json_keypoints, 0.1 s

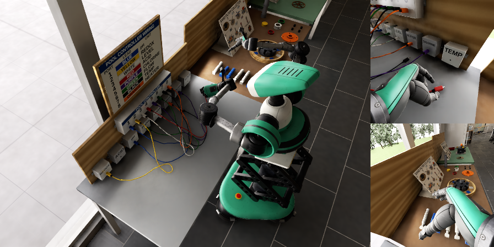R 495 -399 263, 70 1 -71, 0 -100 0, 96, tips 15 -12 123, 21 106 124, 4 106 125, -13 107 122, -28 104 102. L 554 -149 46, 51 -39 -77, -62 -79 -1, 15, tips 15 -26 124, 16 -68 126, 6 -43 74, -10 -40 66, -21 -39 59. Base. Camera -15 1013 1353, 32 -52 -79, -85 -53 0
{"right": {"points": [410.2, -400.1, 348.7, 494.4, -341.4, 263.7, 495.0, -457.4, 263.3], "thumb": [15.0, -12.1, 123.0], "index": [21.1, 105.7, 124.2], "middle": [4.0, 106.4, 125.3], "ring": [-12.5, 106.8, 121.6], "little": [-28.2, 104.4, 102.2]}, "left": {"points": [493.0, -101.7, 138.3, 543.4, -162.3, 46.2, 564.8, -134.9, 46.4], "thumb": [14.9, -25.6, 124.4], "index": [15.5, -67.6, 126.1], "middle": [6.2, -43.3, 74.0], "ring": [-9.7, -40.2, 66.0], "little": [-21.3, -39.5, 59.3]}, "base": [0.0, 0.0, 0.000]}

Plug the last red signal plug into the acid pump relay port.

{"right": {"points": [410.1, -400.1, 348.7, 494.3, -341.4, 263.7, 494.9, -457.4, 263.3], "thumb": [14.9, -12.0, 123.1], "index": [21.1, 105.6, 124.3], "middle": [3.9, 106.3, 125.3], "ring": [-12.6, 106.7, 121.6], "little": [-28.2, 104.3, 102.2]}, "left": {"points": [500.2, -105.5, 130.7, 550.7, -166.2, 38.8, 572.0, -139.0, 39.0], "thumb": [14.4, -25.9, 124.5], "index": [14.9, -67.5, 125.4], "middle": [6.2, -43.2, 74.0], "ring": [-9.8, -40.2, 66.5], "little": [-21.3, -38.7, 59.8]}}
